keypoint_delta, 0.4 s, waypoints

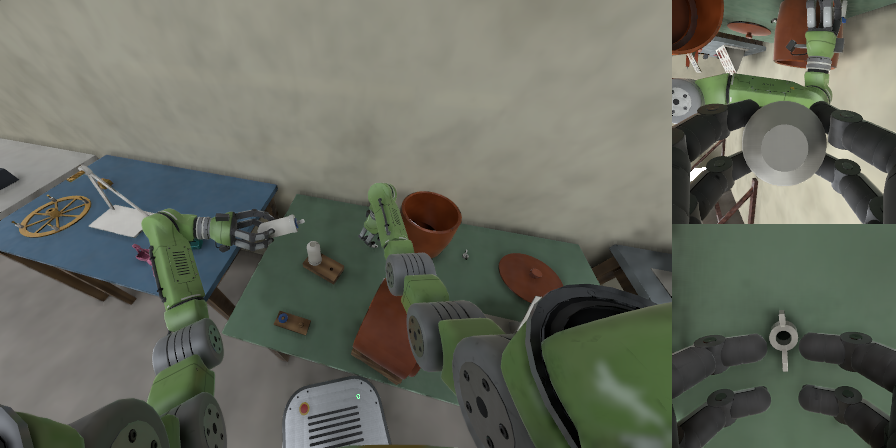R 155 763 552, 0 100 0, -79 0 -62, 17, tips 18 -17 131, 18 17 131, -18 17 131, -18 -17 130. L -191 505 400, 95 26 18, -21 9 97, 29, tips 18 23 145, 18 -23 145, -18 -24 146, -18 23 145. Base. Head -10 50. Camera 800, 0 77 64, 100 0 0

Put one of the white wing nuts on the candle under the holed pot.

R506532494502500506497500497t500500500i500500500m500500500r500500500 L500500500503498486497501515t498469486i504543477m504548467r504454470 B500500500
